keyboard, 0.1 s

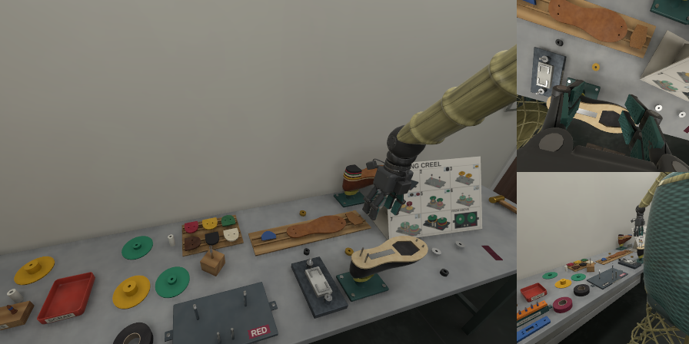R 382 500 556, 0 100 -1, 96 1 27, 70. Base. Camera 737, 0 54 84, 100 0 0

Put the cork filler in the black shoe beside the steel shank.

> d4 r6 w23 x5
